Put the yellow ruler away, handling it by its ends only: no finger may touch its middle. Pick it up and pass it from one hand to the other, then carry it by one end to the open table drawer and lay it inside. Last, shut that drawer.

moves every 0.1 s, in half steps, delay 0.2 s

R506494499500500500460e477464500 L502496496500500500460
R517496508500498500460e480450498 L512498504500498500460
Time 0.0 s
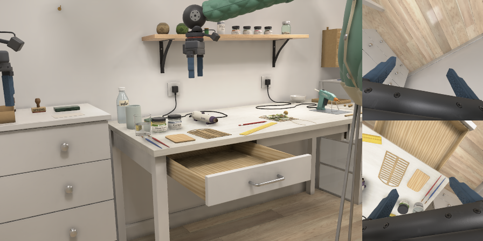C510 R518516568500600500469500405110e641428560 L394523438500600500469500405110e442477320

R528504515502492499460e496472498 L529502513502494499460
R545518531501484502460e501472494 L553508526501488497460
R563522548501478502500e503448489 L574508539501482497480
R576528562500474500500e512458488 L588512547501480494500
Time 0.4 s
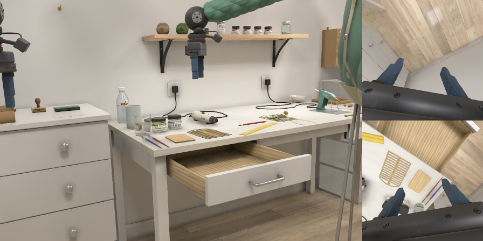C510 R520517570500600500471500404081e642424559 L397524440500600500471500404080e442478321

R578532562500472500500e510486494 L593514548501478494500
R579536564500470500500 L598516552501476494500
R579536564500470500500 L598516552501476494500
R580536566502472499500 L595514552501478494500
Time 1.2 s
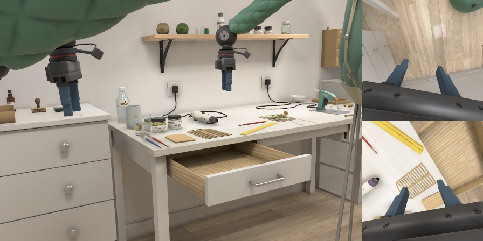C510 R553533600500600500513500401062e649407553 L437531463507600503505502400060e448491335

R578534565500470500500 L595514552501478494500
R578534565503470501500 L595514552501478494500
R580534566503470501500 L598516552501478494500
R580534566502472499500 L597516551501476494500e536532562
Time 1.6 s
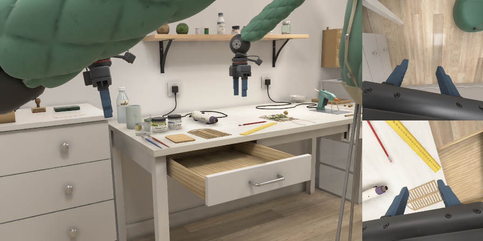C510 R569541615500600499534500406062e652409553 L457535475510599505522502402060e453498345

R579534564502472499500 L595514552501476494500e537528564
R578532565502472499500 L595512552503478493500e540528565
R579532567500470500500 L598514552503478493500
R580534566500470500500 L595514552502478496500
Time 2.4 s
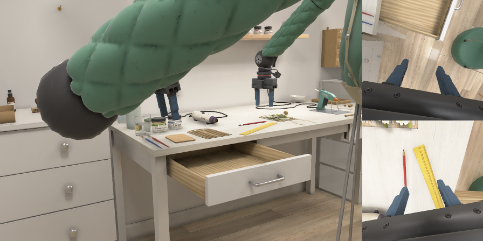C510 R603558644500600499569500428062e655423556 L497542499515598511553501415060e468511368

R526546519502490499500 L558508530501486497500
R509530504 L530502514
L515498505502496499500
hold
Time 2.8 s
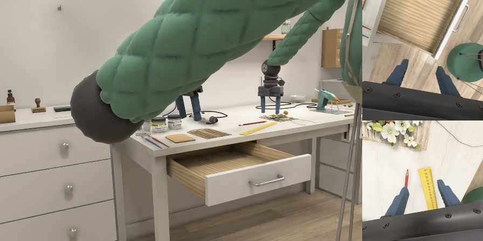C510 R611568652500600499577500436062e653434558 L511545507516598513563500422060e477516377

R500494496
hold
hold
R502496499
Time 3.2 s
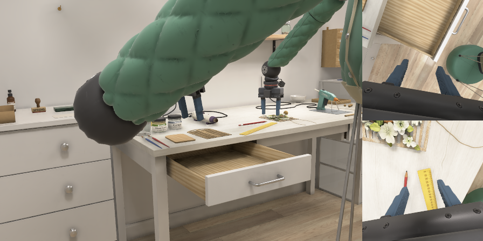C510 R611569652500600500577500436062e653436558 L512545507517598514564500423060e478516378

R501492497 L502496496
hold
hold
hold
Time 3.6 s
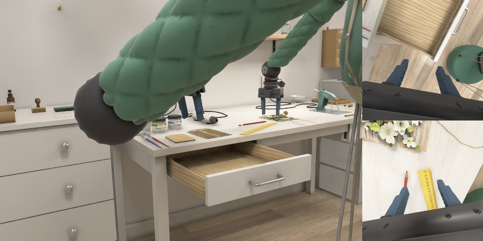C510 R611569652500600500577500436062e653436558 L512545507517598514564500423060e478516378

hold
R506516494500500500488
R511536491
R511544491501502502500
R509536495
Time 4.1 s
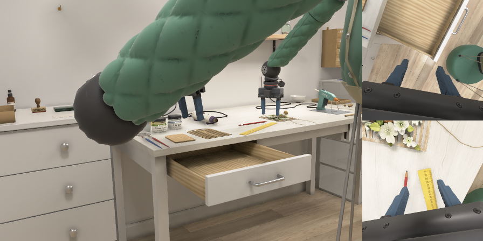C510 R611570651500600500577500436062e652436558 L512545507517598514564500423060e478516377

R506528494
R501522494
R501508497
L501496497
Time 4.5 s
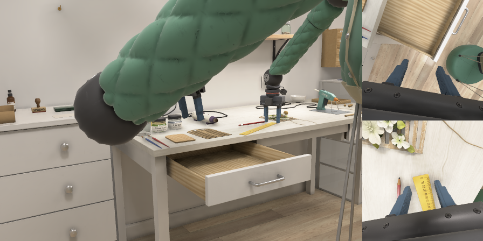C510 R613579650499600500576501435050e651442559 L512545507517598514564500423060e478516377

R501502497500500500460
R501502497500500500460
R501502497501500502460
R502502496500500500467
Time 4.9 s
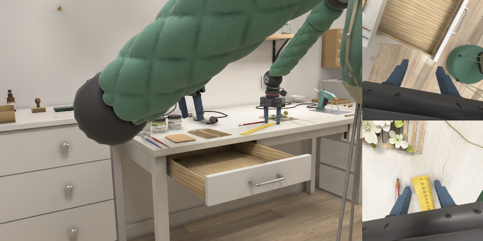C510 R613580650500600500576500435050e651443559 L512545507517598514564500423060e478516378

hold
hold
R501502497
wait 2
R501482497
R501460494
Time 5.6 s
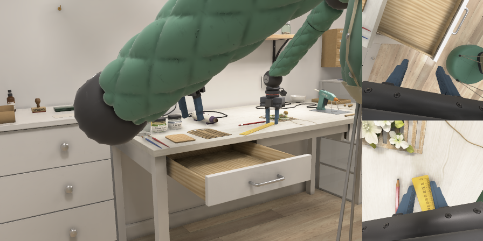C510 R613580650500600500576500435033e651443559 L512545507517598514564500423060e478516378

R496428486
R488410470
R473422441501502502500
R460450416498504501500
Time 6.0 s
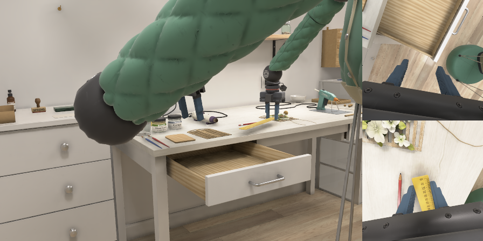C510 R612571649500600500576500435033e652436558 L512545508517598514564500423060e478516378

R455476403498506501500e497462495
R451488401e492466495
R450492399498504501500
R451490398498506501500
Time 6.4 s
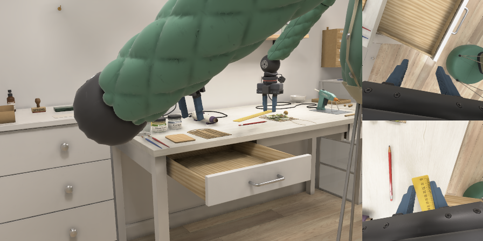C510 R604562631500600501574501433033e655419555 L512545507517598514564500423060e478516377

R451490398500506500500
R450490397500504500500
R450490397498504501500
R452490400498506501500e477492505
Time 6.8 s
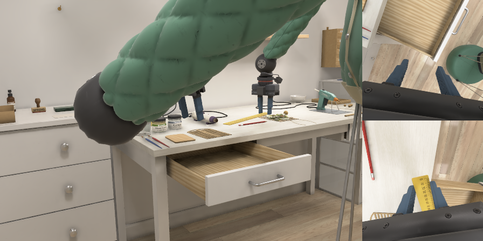C510 R593561610500600501572501430033e654409553 L512545507517598514564500423060e478516378

R451492398498506501500
R451492398500506500500
R451492398
R452490400498504501500
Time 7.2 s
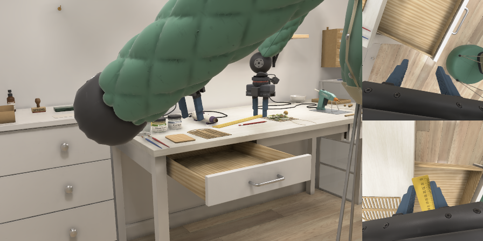C510 R583560589500600500569500428033e649402552 L512545507517598514564500423060e478516378

R452490396498506501500
R451490398500506500500
R456492405500504500500
R460492416498504501500
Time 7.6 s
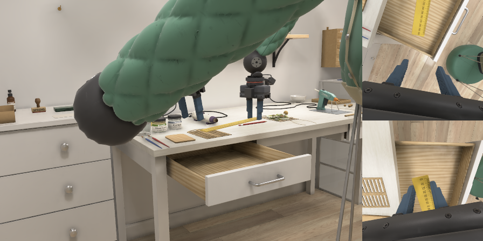C510 R573559568500600501566500425033e646400552 L512545507517598514564500423060e478516378

R471494438498504501500
R481496458
R493496476
hold
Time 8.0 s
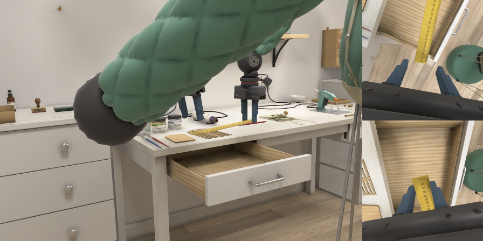C510 R565558552500600500564500423033e645403553 L512545507517598514564500423060e478516378

hold
hold
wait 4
L506516499500500500490
L510536501497500499500
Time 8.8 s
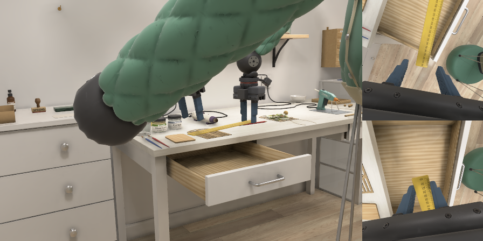C510 R565558551500600500564500423033e645404554 L512545507517598514564500423060e478516378

L511546503
L509542504
R502496496 L508536502e512508509
R502496496 L507526500
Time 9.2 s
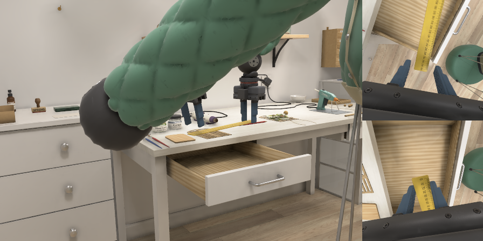C510 R565558551500600500564500423033e645404554 L514552508517598513564499423050e480519378

L504512500
hold
hold
L501496497500500500460
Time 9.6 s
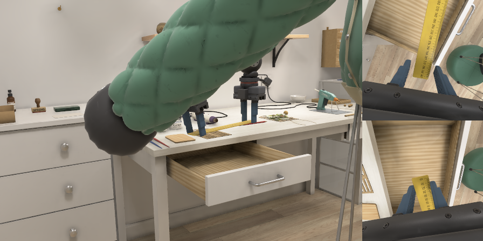C510 R565558551500600500564500423033e645404554 L515558509517598513564499423050e481521378

L501496497500500500460
L501496497500500500460
L501498497500500500462
hold
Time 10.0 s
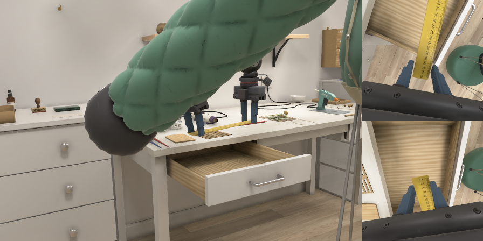C510 R565558551500600500564500423033e645404554 L515558509517598513564499423033e481521378

hold
L501496497
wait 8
R501496497500500500518 L502496496
hold
L501496497
hold
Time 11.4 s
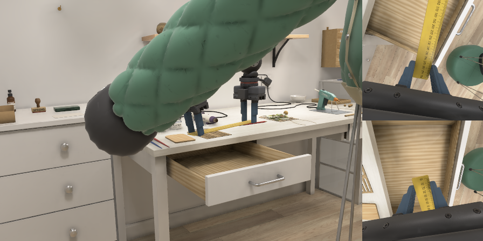C510 R565558550500600500564500423039e645404554 L515558509517598513564499423033e481521378

R503488498
R504470495503500501500
R517468485507500503500 L507504500
R538488467512500504500 L513516506500504500500
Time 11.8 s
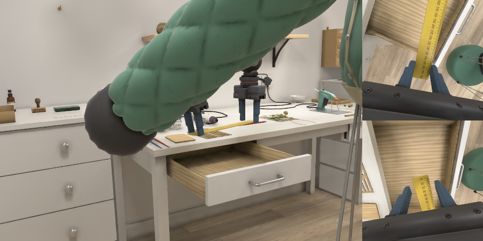C510 R565556551500600500564500423051e645403553 L515558509517598513564499423033e481521378

R556516454516502507500 L523532514501510502500
R565538448518502510500 L533548522501514502500
R570550445518500510460 L541564529501516502500
R567552445520500509460 L542572530501518502500e544508541
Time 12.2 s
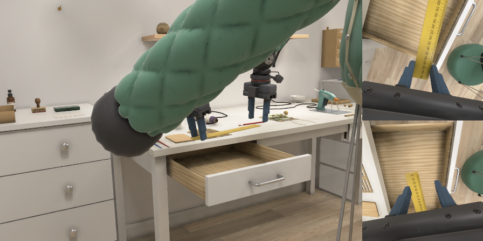C510 R574556544496599509563510423051e646396551 L518563511517598512560499420033e484522380

R566554443521500508460 L538582528503516501500e545510538
R564550447520500509464 L526584519503512501500
R564552444520500509500 L517590508501508502500
R561554446520500509500 L508588502
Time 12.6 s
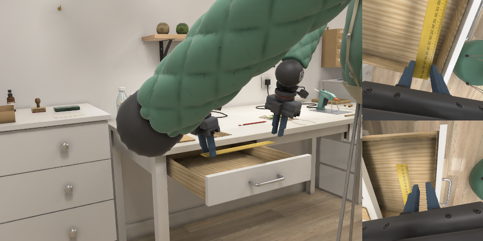C510 R588568533489597523562525426004e654407552 L526580518518598510550500413033e492524387

R555566452517498508500 L504578500e534518514
R543578464513498506500 L502560499502500499500
R531586474509500504500 L499544498
R518582484506500501500 L501532497e512498516
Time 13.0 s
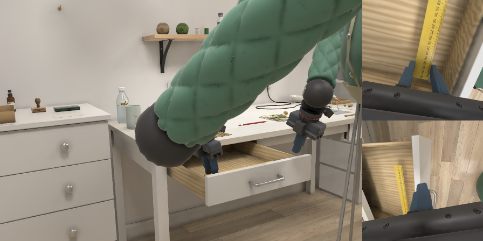C510 R600581522482592535560538430000e656423555 L528599519517598509548500412033e499530389

R509566492503500501500 L503522498e503486520
R502548496 L501516497e501484521
R501526497 L501510497e506490517
L501502497
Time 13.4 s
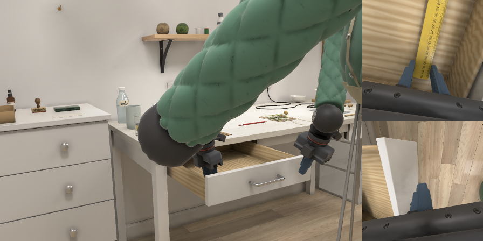C510 R603598520481591538559541431000e654443558 L528606519517598510548500412033e500530390

R502498499
hold
hold
L499496498500500500515
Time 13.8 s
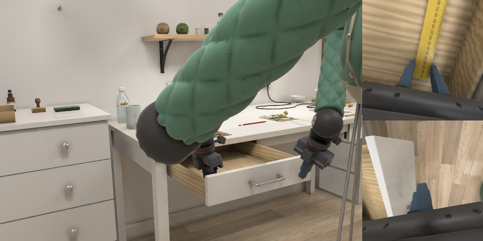C510 R603601520481591538559541431000e653447558 L528607519518598510548500412033e499529390

hold
L502496499
hold
hold
hold
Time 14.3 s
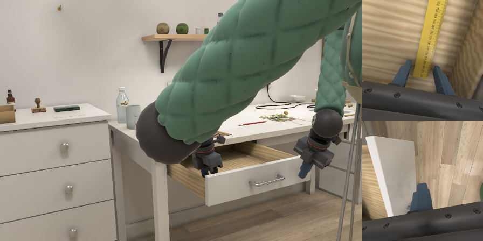C510 R603601520481591538559541431000e653447558 L528607519518598510548500412048e499529390

L501486497
L501468497
L501446497
L501428497
L501414497e479470511
